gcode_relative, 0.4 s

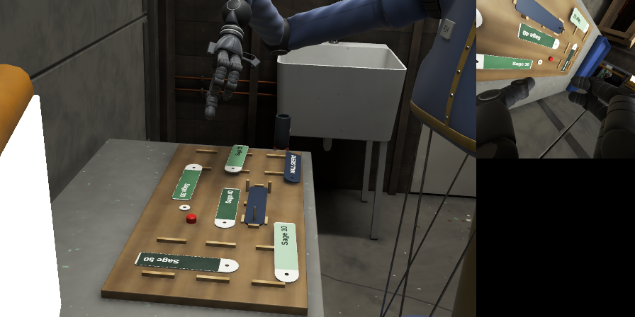R 703 -56 233, 27 69 -67, -17 72 67, 62, tips 0 -50 177, 15 34 161, -15 34 161. Base. Camera 865 1173 606, -16 -91 -38, -99 16 4

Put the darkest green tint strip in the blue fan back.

G91 G1 X24.3 Y70.6 Z-30.4 A-16.8 B-18.4 C27.5 S41.5
M100 (thumb) 0.0 14.0 -8.2
M100 (index) 0.0 -4.7 -1.4
M100 (middle) 0.0 -4.7 -1.4
